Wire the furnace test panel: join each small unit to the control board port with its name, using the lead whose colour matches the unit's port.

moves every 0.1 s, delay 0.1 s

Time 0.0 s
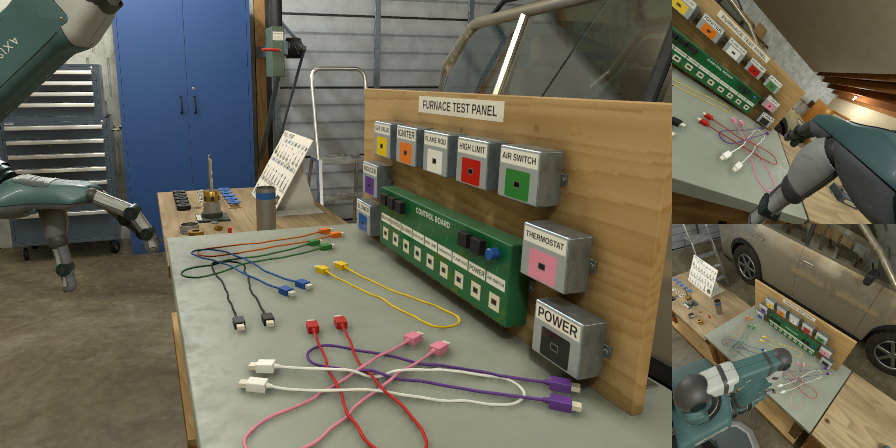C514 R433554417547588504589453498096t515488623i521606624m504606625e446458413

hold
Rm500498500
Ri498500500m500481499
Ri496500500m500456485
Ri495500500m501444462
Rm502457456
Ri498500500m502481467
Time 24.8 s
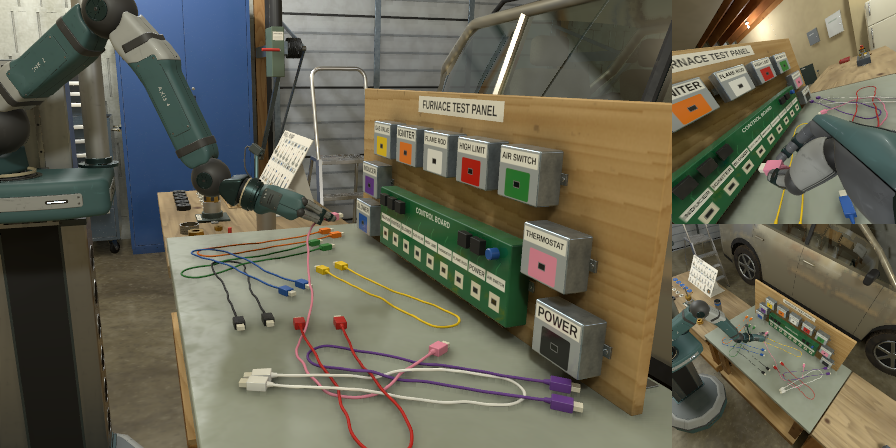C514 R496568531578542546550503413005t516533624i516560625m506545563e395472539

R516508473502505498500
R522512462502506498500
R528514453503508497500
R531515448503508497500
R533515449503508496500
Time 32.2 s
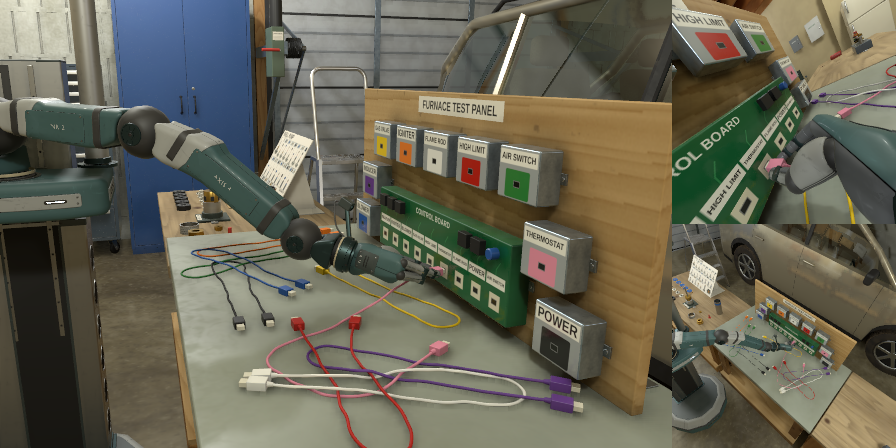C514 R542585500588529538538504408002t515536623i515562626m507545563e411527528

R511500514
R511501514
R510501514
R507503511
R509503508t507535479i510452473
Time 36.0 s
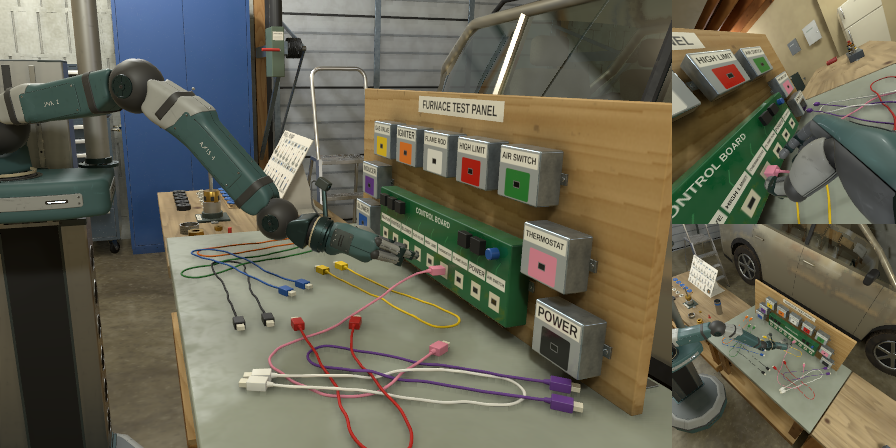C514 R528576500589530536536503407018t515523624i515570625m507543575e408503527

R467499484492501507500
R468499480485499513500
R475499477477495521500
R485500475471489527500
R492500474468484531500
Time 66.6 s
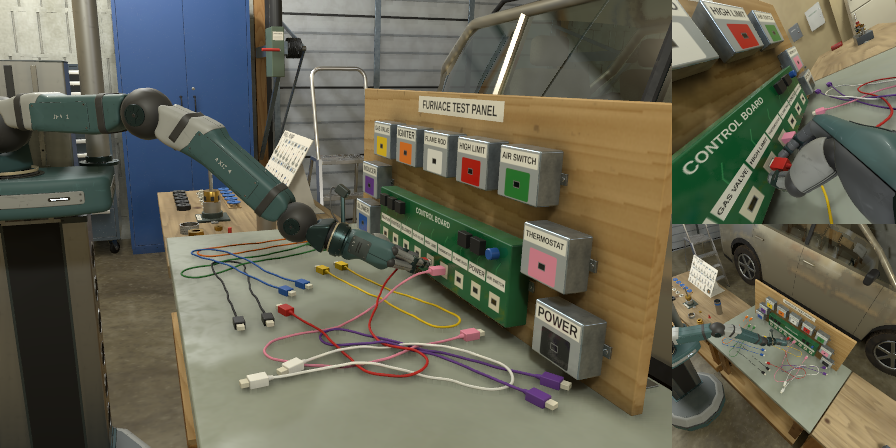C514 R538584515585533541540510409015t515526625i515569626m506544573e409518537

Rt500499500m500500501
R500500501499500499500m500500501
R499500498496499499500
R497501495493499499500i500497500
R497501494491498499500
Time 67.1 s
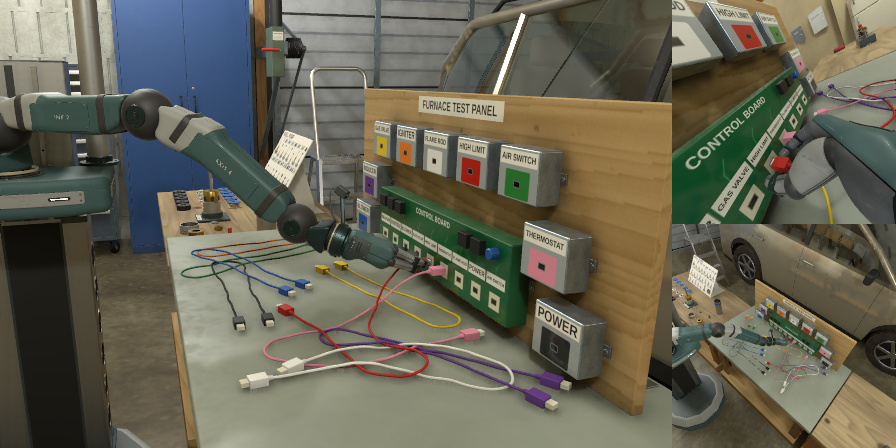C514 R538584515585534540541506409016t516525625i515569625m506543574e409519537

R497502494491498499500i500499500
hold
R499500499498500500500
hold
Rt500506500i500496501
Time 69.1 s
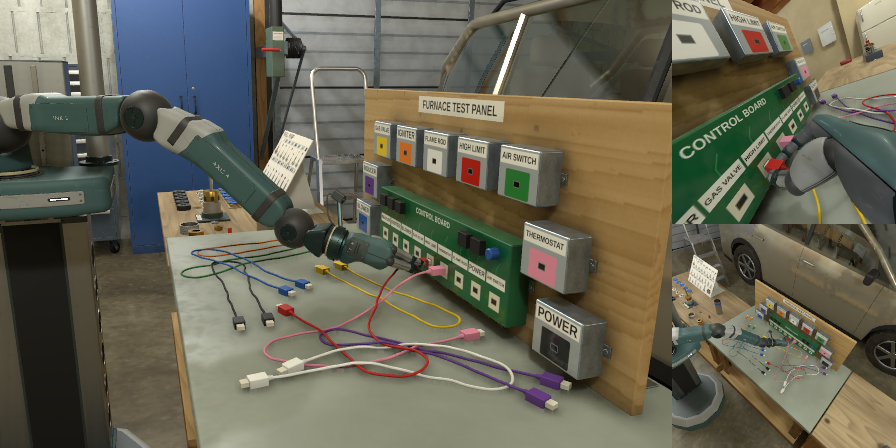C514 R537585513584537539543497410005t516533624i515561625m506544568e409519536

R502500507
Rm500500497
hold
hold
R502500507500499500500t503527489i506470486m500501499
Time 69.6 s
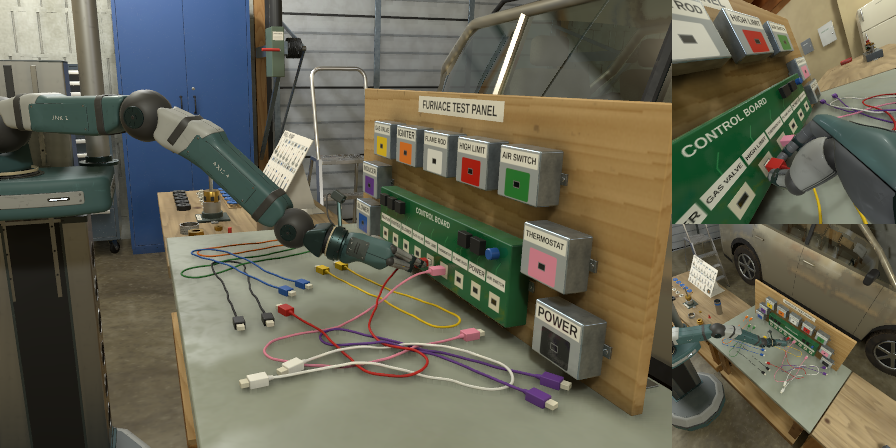C514 R537585513584537539543497410004t516534624i515562625m506544564e409519536

R503500508t505539479i509459475
Rt505540478i509458474
R503500508m500500499
R504500509
R505500510
R506501511
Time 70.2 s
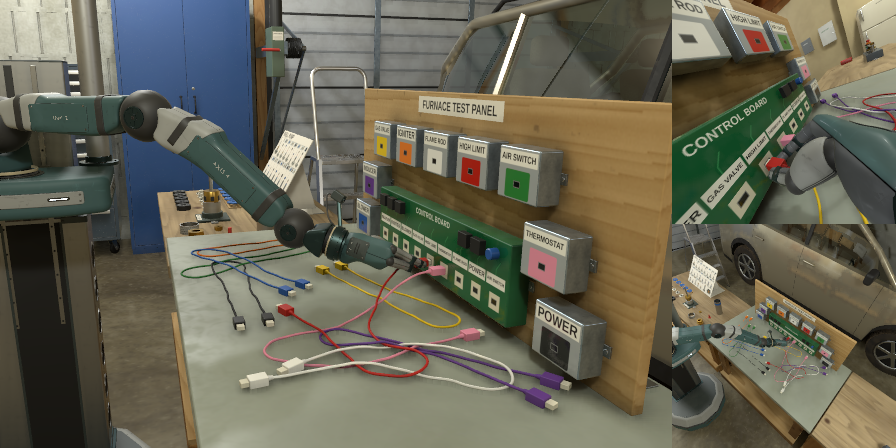C514 R537585513584537539543497410003t516536623i515562625m506545563e409519536

R507501512500498500500
R507502514
R507503514
R508503512
R509502509
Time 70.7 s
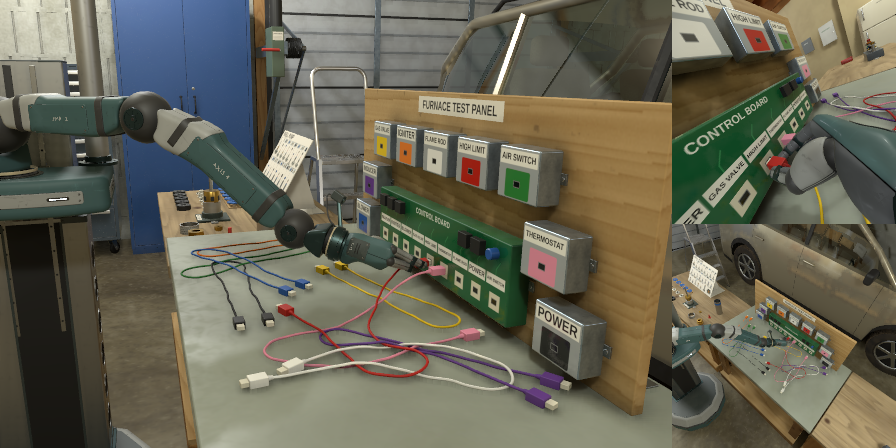C514 R537585514584537539543497410002t515537623i515564625m506545563e409520536

R509500509
R509498510
R509498513
R508499516
R508502515
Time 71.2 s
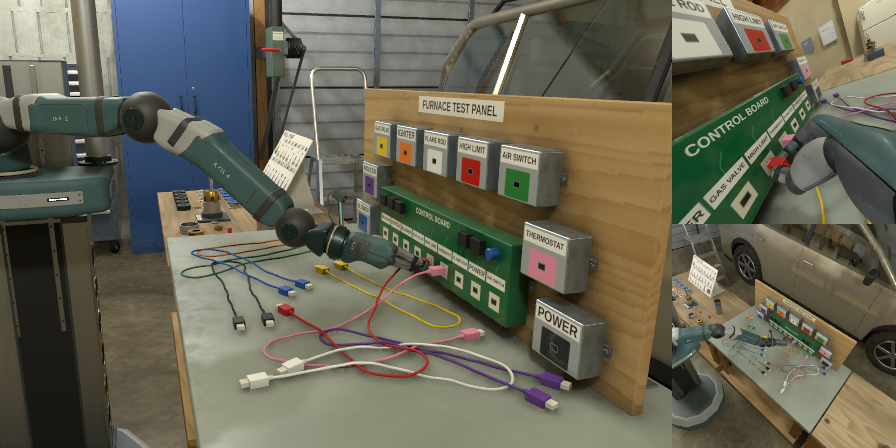C514 R538585514584537539543497410001t515539622i515565625m506545563e409520537

R509504514
R510504512
R511503509
R511500509
R511499511
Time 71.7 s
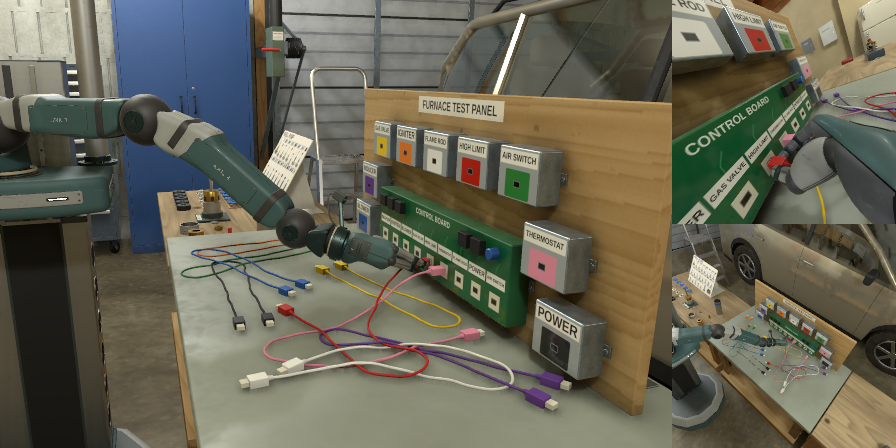C514 R538585514584537539543497410001t515539622i515565625m506545563e409521537

R508499513
R507500514
R505501511
R503501507
R502501503499500500500
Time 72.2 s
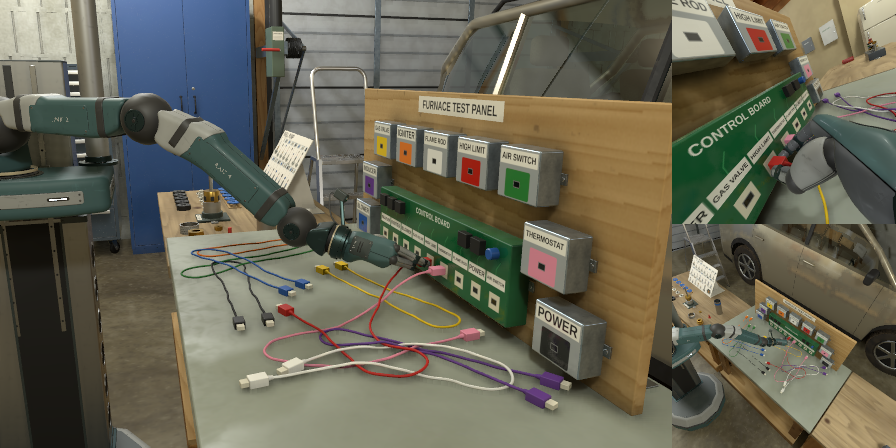C514 R538584514584537539543497410001t515539622i515566625m506545563e409521537

R500501501
R500501501500500500500
hold
R501501502
hold
Rt505535480i509457477
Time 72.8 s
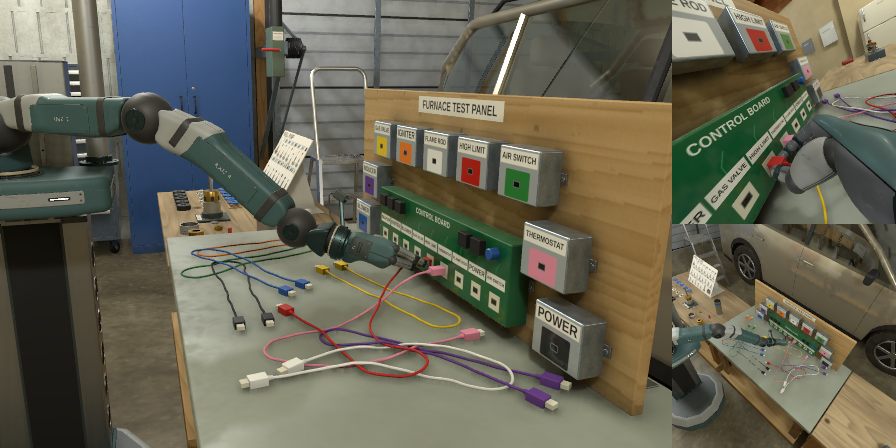C514 R538585514584537539543496410001t516539622i515565625m506545563e409521536

Rt503525488i507464484m500500502
R500500501t500505498i502485496m500499507
R499499502t499490502i500502500m500500507
R496496502t499488501i500505500m500499509
R490491501t499488501i500505500
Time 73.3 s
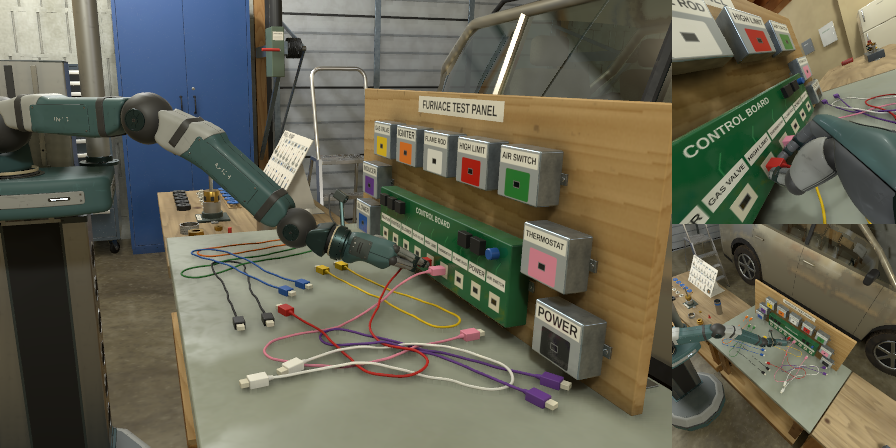C514 R538584514584537539543497410004t516535623i515564625m506544568e409520536

R484486500500501500500i500504500
R476484499i500503499m500500502
R467484498500501501500t500499500i500501500
R457487496499502503500
R450491495499502504500
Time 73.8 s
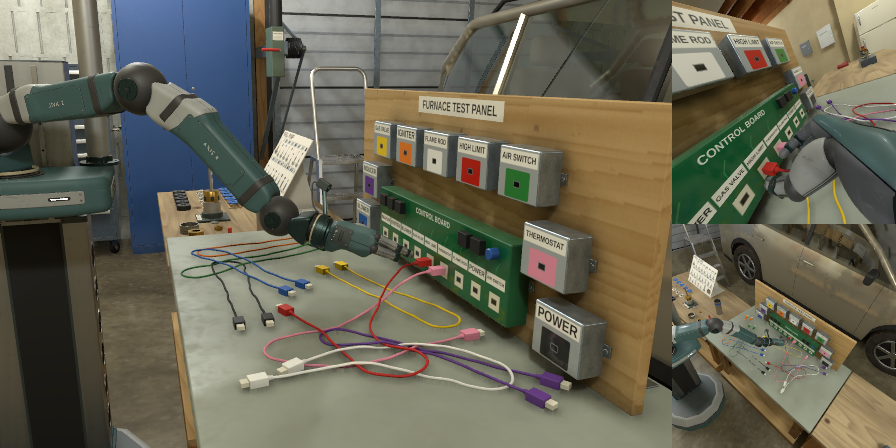C514 R528578513585537538542497409019t515523624i515571625m506543574e406504536

R451496494499502504500
R456499494499502504500
R468500495499502503500
R479500497500501502500
R490501499
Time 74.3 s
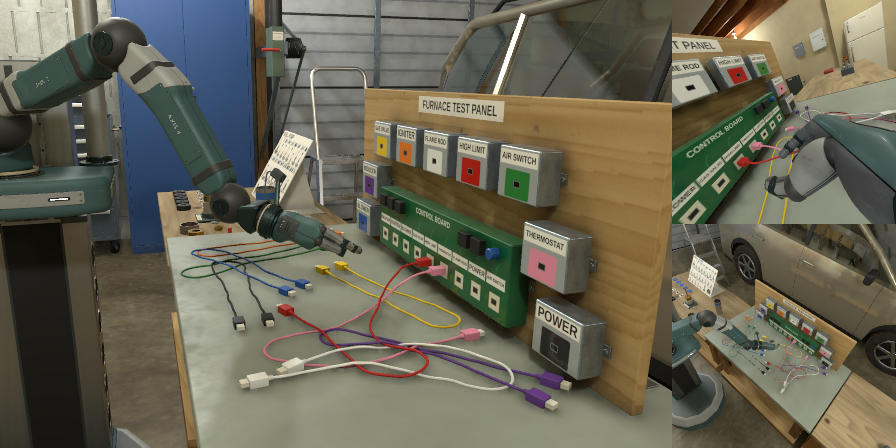C514 R504576509584544533538498408019t515523624i515571626m506543574e398485534

hold
R500500500
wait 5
R500501500
hold
hold
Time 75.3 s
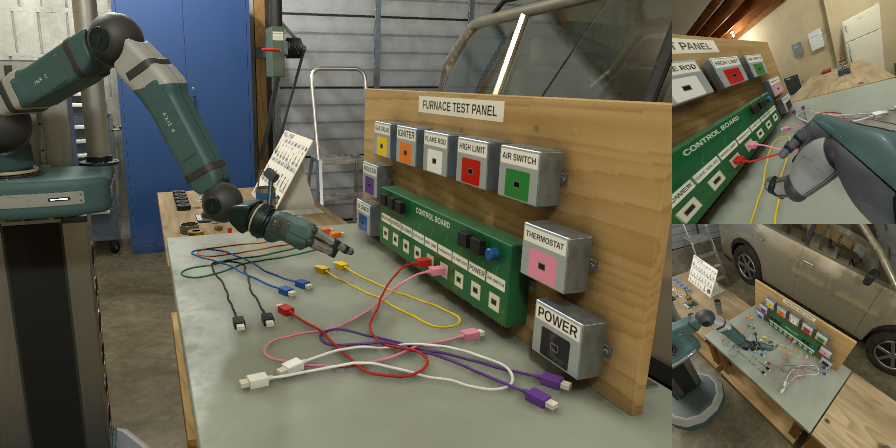C514 R502577509583544533538498408019t515523624i515571626m506543574e398485534

hold
B503500500
B512500500
B525500500
B538500499
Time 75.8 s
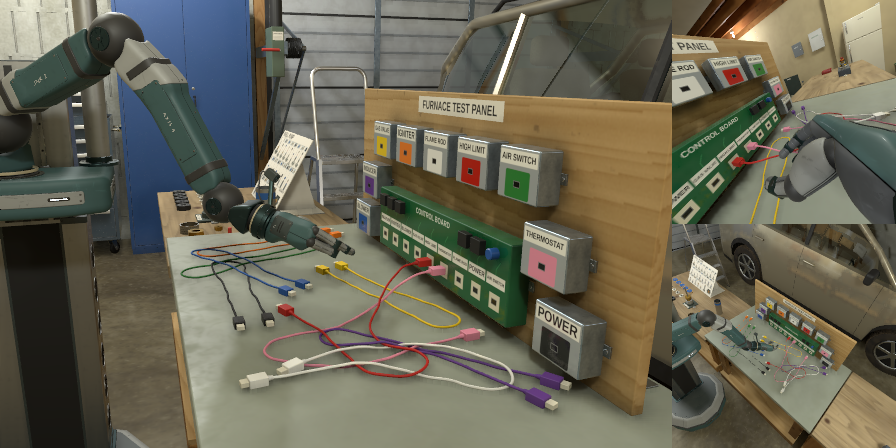C514 R504576506583544533538498408019t515523624i515571626m506543574e400485529

B548500498
B557500497
B562500497
B565500498
B565500498
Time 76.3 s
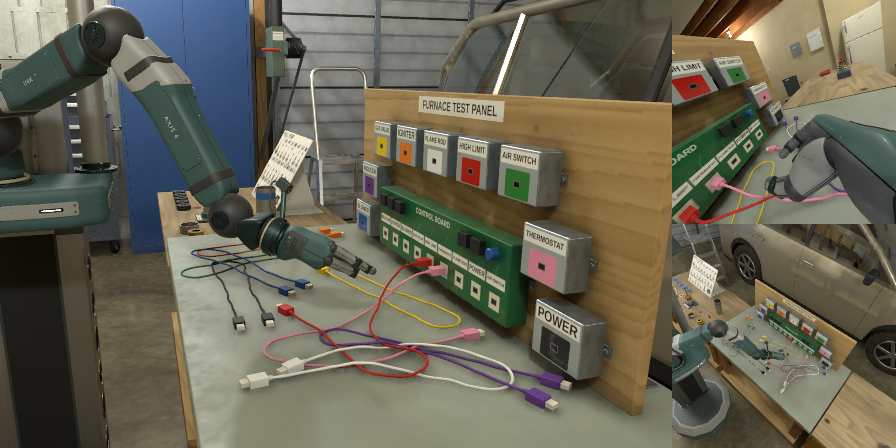C514 R513577476583544533538498407019t515523624i515571626m506543574e409485500

B563500498
B558500498
B549500499
B538500499
B526500499
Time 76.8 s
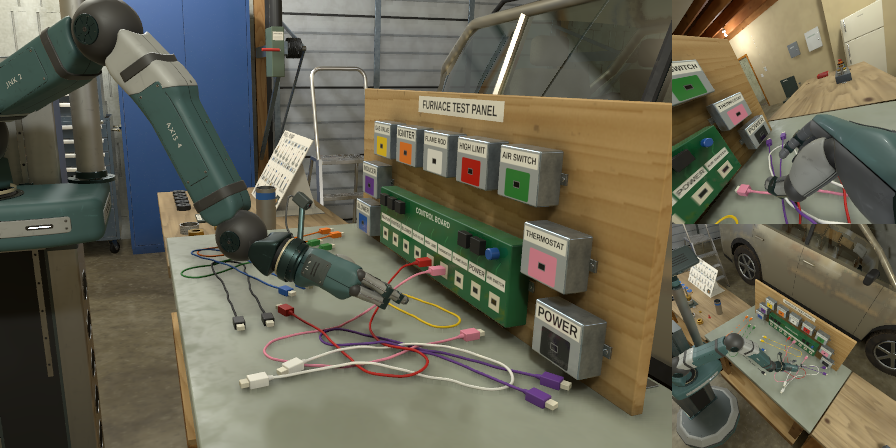C514 R521577449584544533537498407019t515523624i515571626m506543574e416485477

B513500500
hold
hold
R499499500
hold
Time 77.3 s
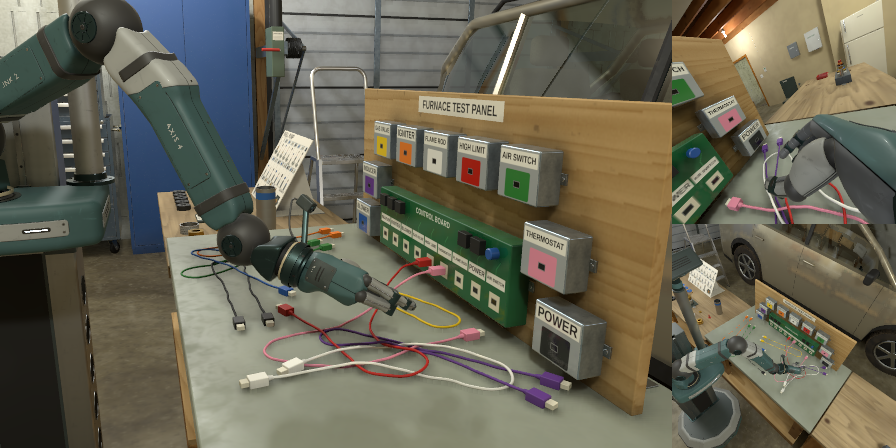C514 R522577445584544532537498407019t515523624i515571626m506543574e418485470

hold
hold
R506501504500499501500
R513503508500498502500
R522506515499496503500
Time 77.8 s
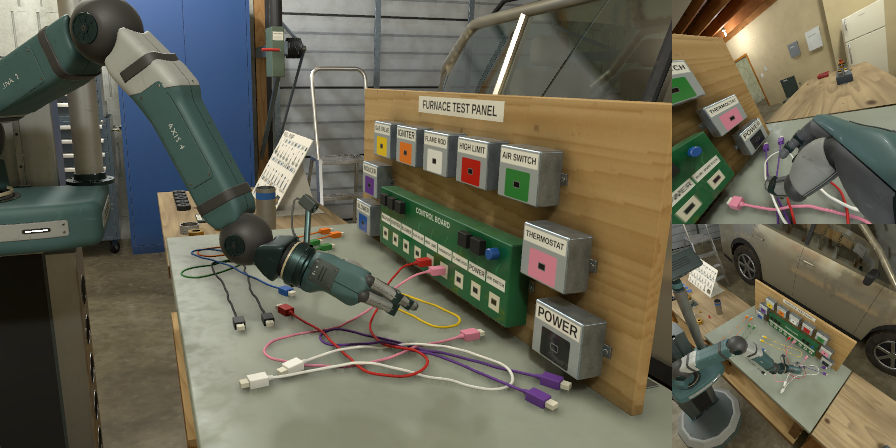C514 R524577446583545533538498408019t515523624i515571626m506543574e418485470

R529510519499495504500
R529515519499495504500
R524518516499496504500
R515516510499497502500
R506512504
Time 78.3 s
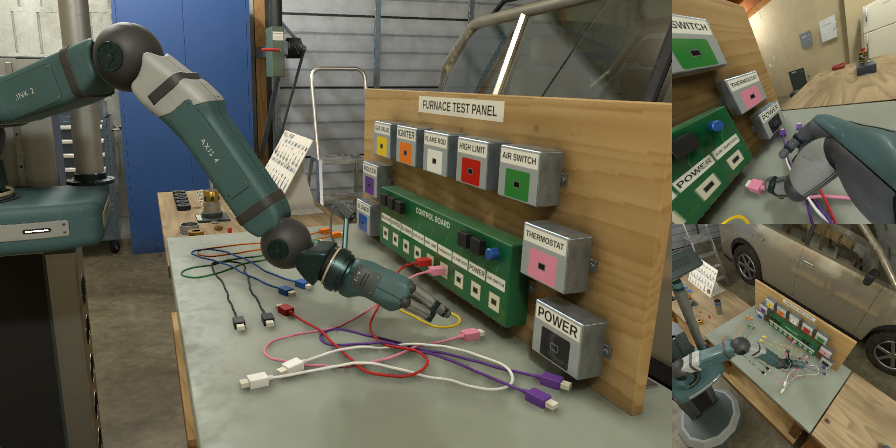C514 R537585455577551539546500411019t515523624i515571626m506543574e425496474

R501507500500500500500
R500503499
R501501500
hold
hold
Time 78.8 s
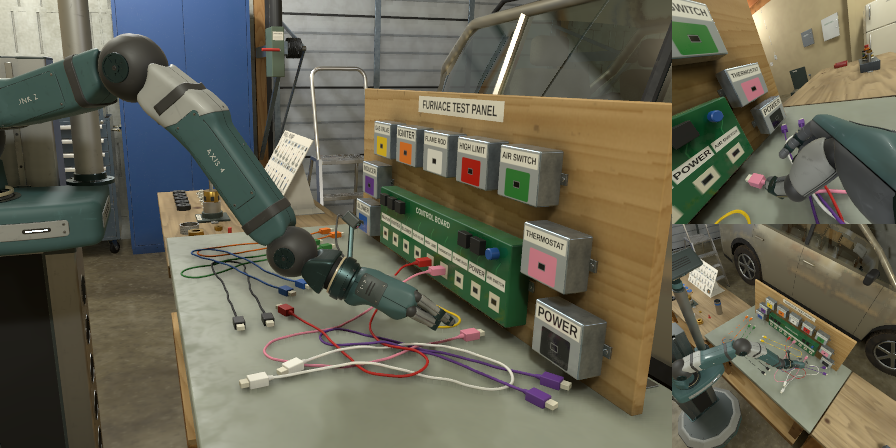C514 R538587456577551539546500411019t515523624i515571626m506543574e425498474

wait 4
R499500500
R499500499
hold
hold
hold
R504502502
R509504505500499500500
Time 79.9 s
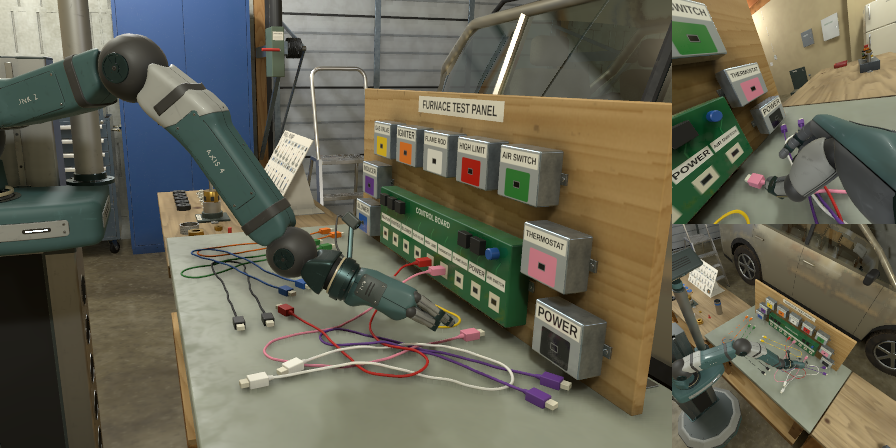C514 R538587455577551539546500411019t515523624i515571626m506543574e425499474

R516508509500498500500
R521511511500498500500
R521514510500498500500
R517514508500498500500
R510513504
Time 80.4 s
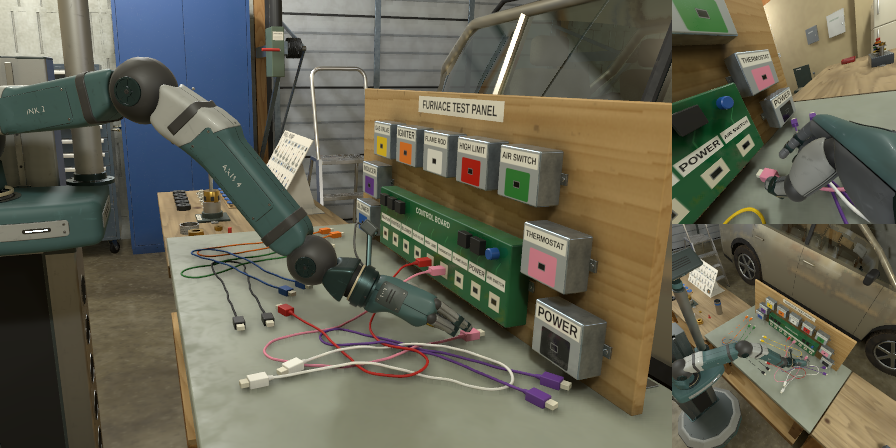C514 R547593460575551542549500413019t515523624i515571626m506543574e429510477

R504511501
R501509500
R501505500
R500503500
R499501501
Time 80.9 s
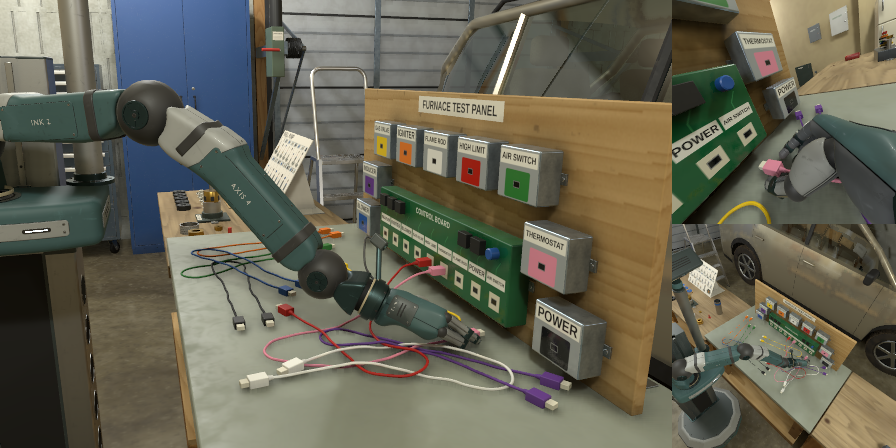C514 R549597461575551542549500413019t515523624i515571626m506543574e430515477

Rt500505500i500494500
R500500500
Ri500494500
Rt499504500i500494500
Rt499504500i500494500
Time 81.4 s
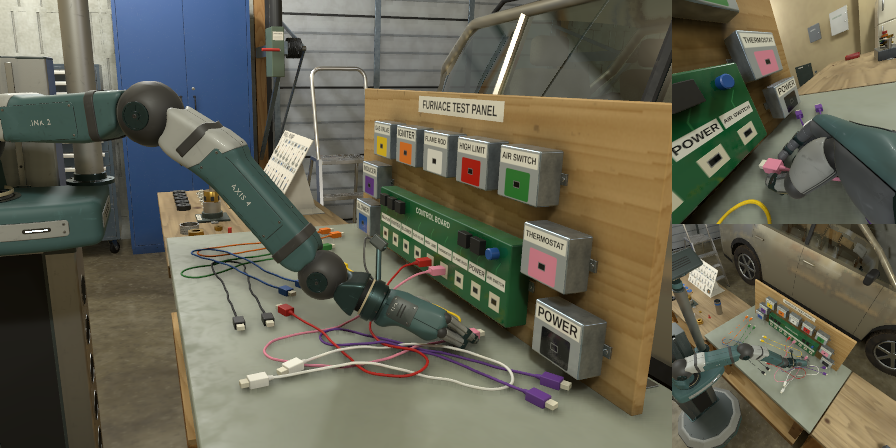C514 R549597461575551542549500413011t516528624i515565626m506543574e430515477

Rt499504500i500494500
R500500499t500504500i501493500
Rt500503499i501495498
Rt500510497i502489496m500500497
Rt500514496i502487495
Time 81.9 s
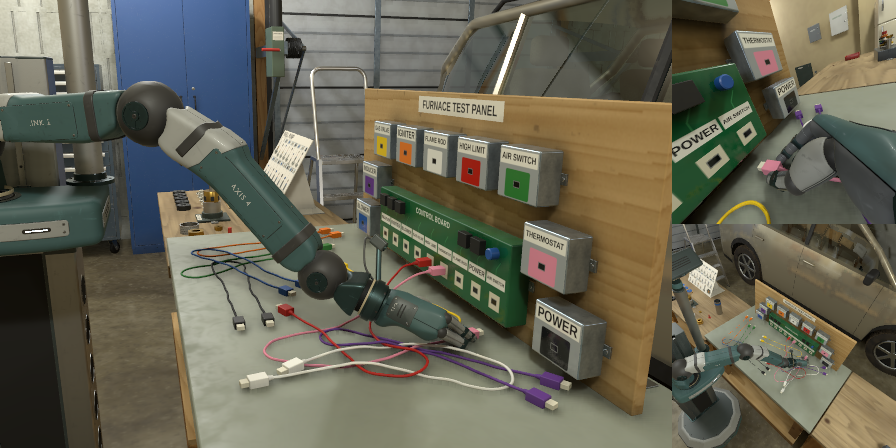C514 R549597461575551542549500413007t516530625i516559626m506543574e430515477

Rt500509498i501493498m500500497
Rm500500497
Rm500500497
Rm500500497
hold
Rm500500497
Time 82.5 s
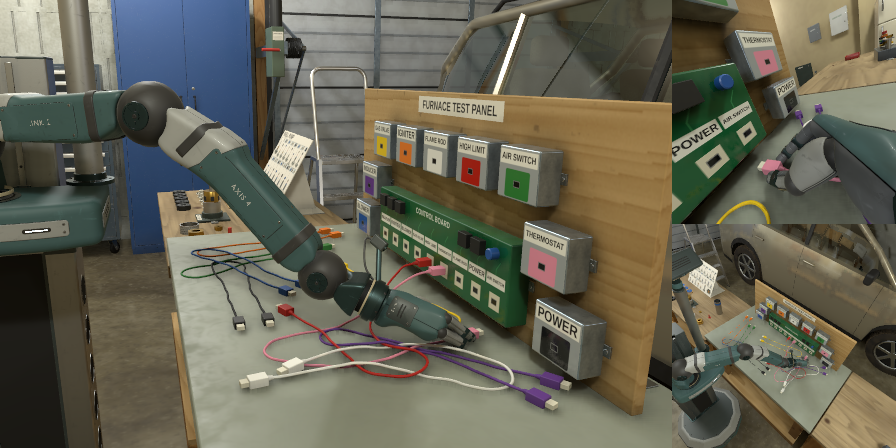C514 R549597461575551542549500413006t516531625i516559626m507544568e430515477

R500498500
R498496499
R492491498i501492497m500500497
R485486495500501500500
R474476491500502500500
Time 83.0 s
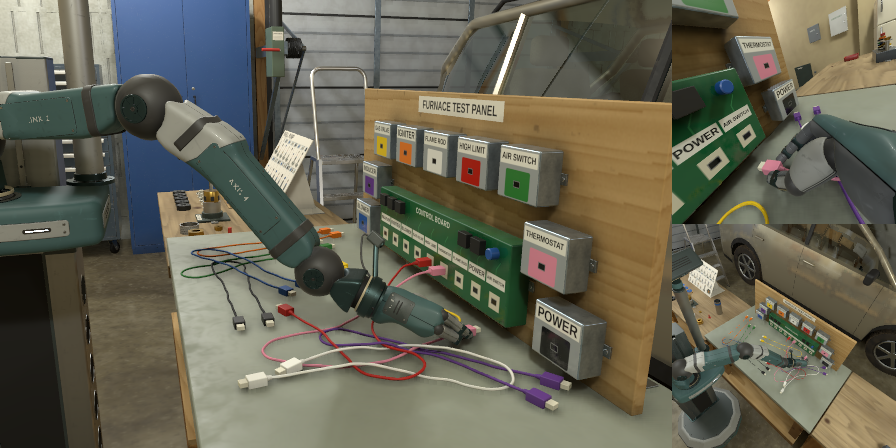C514 R546594460575551541549500413006t516531624i516559625m507544565e429509476

R465468487500503500500m500501498
R467460481500504500500t501509497
R476456474500505500500t501511497i502490497
R493455465501505501500t501513496i502488496
R509455460501506501500t501514496i502486495
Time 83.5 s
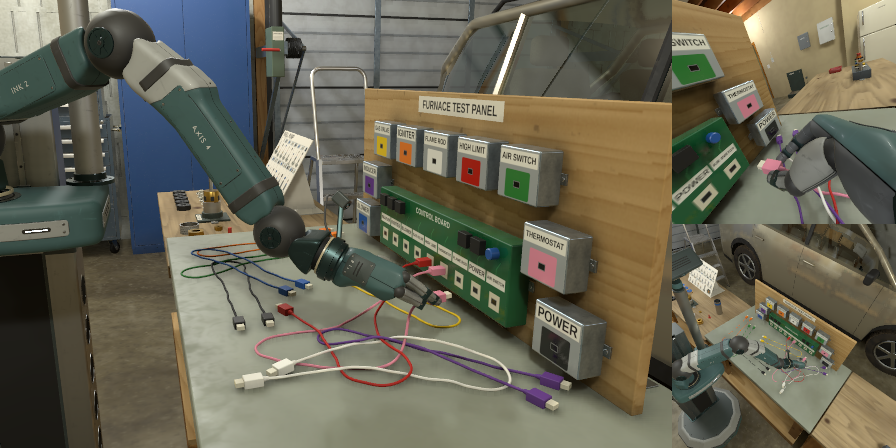C514 R533574448578551536542500409006t516531624i516559625m507545563e420487472

R520460461501505500500t501512497i502488496
R526468465500504500500t501507498i501492498
R529481476500502500500t501508498
R529492486i501491497
R527500495500500500500t501510497i502489496
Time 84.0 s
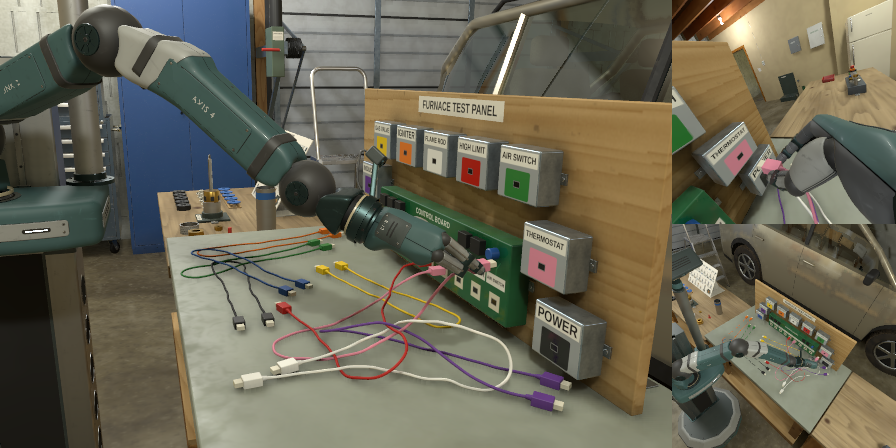C514 R547560433580551532537501407006t516531624i516560626m507545563e421492468

R522504498500499500500t501512496i502487495
R515504500t501514496i502486495
R508502500t501513496i502488496
R504500500t501508498i501493498
R503500500
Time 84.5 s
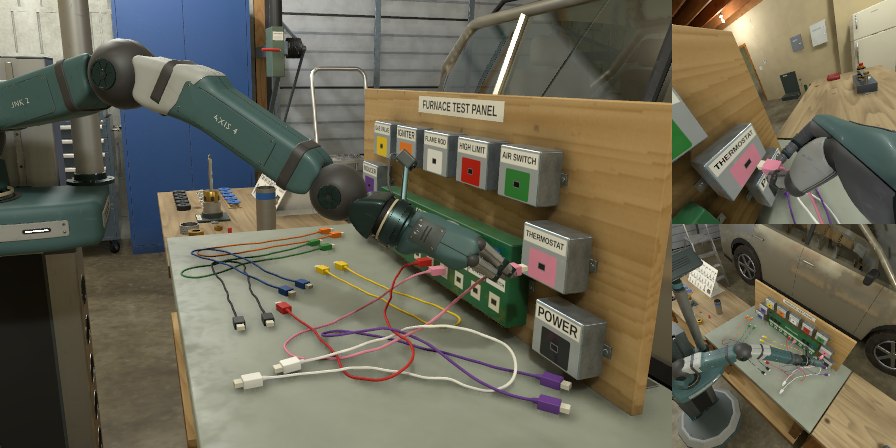C514 R554561433579551533538501407006t516531624i516559625m507545563e424501468

hold
R501500501
R500500501
hold
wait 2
R503501501499500499500
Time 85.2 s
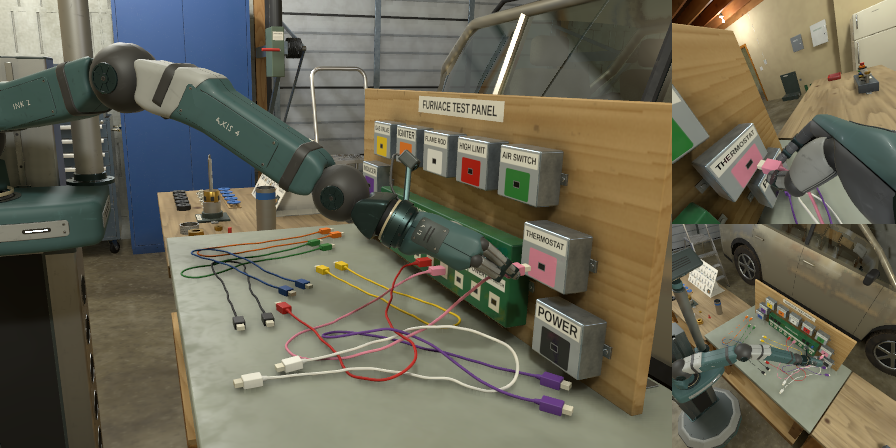C514 R555562433579551533538501407006t516531624i516559625m507545563e424502468

R506501502499499499500
R508502503499499499500
R509501503
R507501502
R504500500500500499500
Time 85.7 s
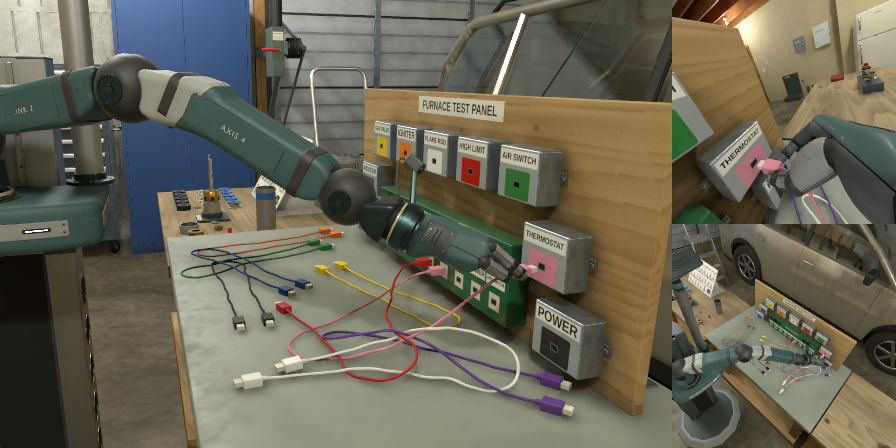C514 R559562435580550534539500408006t516531624i516559625m507545563e426507468

R503500500
R503499501
R504499501
R503500501
R502500500500500500500
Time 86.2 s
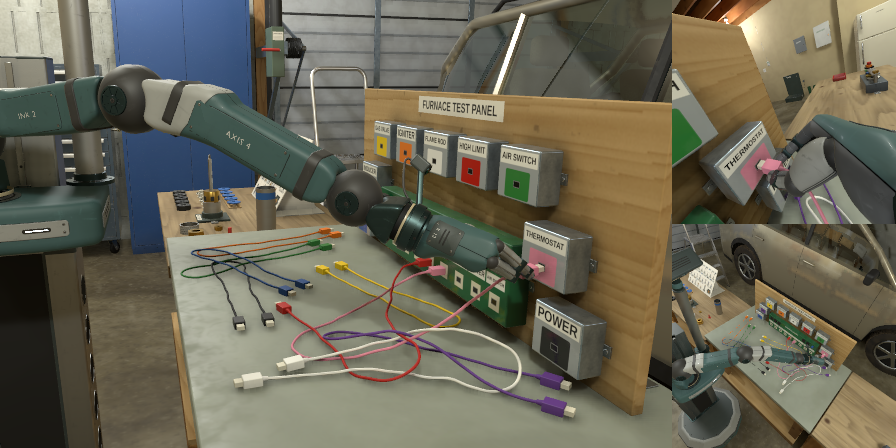C514 R561562435580550534539500408006t516531624i516559625m507545563e427510468

R501499500
R500499501
R500500501
hold
hold
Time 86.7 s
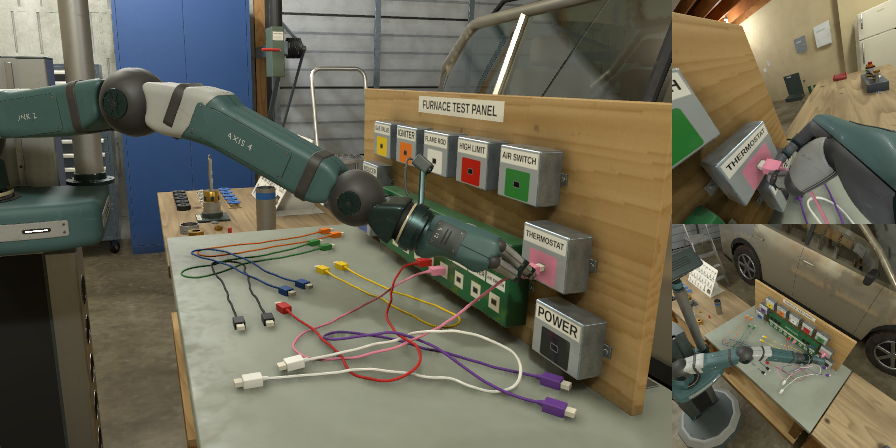C514 R561563435580550534540500408006t516531624i516559625m507545563e427510468

hold
hold
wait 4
R501499500
R503499501
R503499501t501509498i501491498
